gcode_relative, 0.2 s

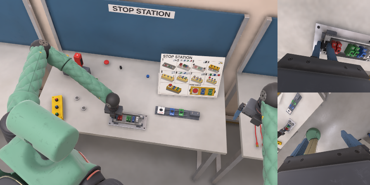R 605 -533 649, 0 0 -100, 0 -100 0, 110. L 547 141 30, 0 0 -100, 46 -89 0, 21. Base. Camera 1 -429 1525, 45 31 -84, 59 -80 2

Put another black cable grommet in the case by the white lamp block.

T1 G91 G1 X0.1 Y-0.4 Z-0.2
T2 G91 G1 X0.2 Y-0.9 Z13.8
